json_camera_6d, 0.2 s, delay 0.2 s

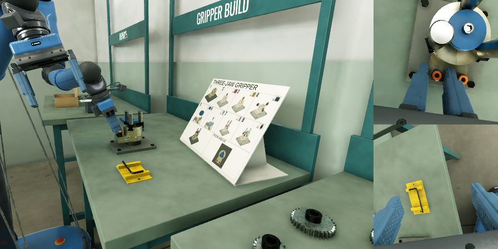R -286 -68 509, 36 93 7, -87 36 -35, 94. L -265 18 860, 29 87 41, 50 23 -83, 24. Base. Camera 305, 3 -97 -24
{"right": {"position": [-0.286, -0.068, 0.509], "rotation": [0.348, -0.062, -0.935, -0.866, 0.362, -0.346], "gripper": 0.094}, "left": {"position": [-0.265, 0.018, 0.860], "rotation": [0.814, -0.447, 0.370, 0.504, 0.227, -0.833], "gripper": 0.024}, "base": [0.000, 0.000, 0.000]}

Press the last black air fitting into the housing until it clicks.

{"right": {"position": [-0.286, -0.069, 0.509], "rotation": [0.348, -0.062, -0.935, -0.865, 0.362, -0.346], "gripper": 0.094}, "left": {"position": [-0.270, -0.055, 0.866], "rotation": [0.777, -0.452, 0.438, 0.547, 0.140, -0.826], "gripper": 0.050}, "base": [0.000, 0.000, 0.000]}
